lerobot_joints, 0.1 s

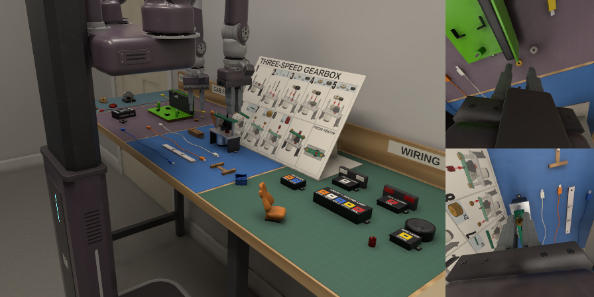R joints -19 31 40 111 2 -2 -73, 313 -101 137, -1 0 -100, -100 0 1, 15. L joints 7 47 45 85 0 3 52, 387 231 57, 1 0 -100, 86 -51 1, 29. Torso joints 907. Base. Camera -404 -1040 464, 55 76 -36, 81 -58 1
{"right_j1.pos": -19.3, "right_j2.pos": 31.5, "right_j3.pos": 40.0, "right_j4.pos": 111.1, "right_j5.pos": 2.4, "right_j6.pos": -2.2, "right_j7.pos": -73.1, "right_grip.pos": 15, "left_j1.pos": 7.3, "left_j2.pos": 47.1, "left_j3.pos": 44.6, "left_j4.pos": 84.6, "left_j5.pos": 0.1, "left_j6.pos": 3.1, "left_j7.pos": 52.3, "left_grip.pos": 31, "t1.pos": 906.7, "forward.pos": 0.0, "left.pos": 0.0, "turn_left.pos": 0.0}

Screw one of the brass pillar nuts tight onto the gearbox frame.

{"right_j1.pos": -19.4, "right_j2.pos": 31.7, "right_j3.pos": 39.6, "right_j4.pos": 111.3, "right_j5.pos": 3.3, "right_j6.pos": -2.3, "right_j7.pos": -74.0, "right_grip.pos": 0, "left_j1.pos": 7.2, "left_j2.pos": 48.5, "left_j3.pos": 44.9, "left_j4.pos": 83.4, "left_j5.pos": -2.5, "left_j6.pos": 2.6, "left_j7.pos": 55.2, "left_grip.pos": 31, "t1.pos": 906.7, "forward.pos": 0.0, "left.pos": -0.1, "turn_left.pos": 0.0}
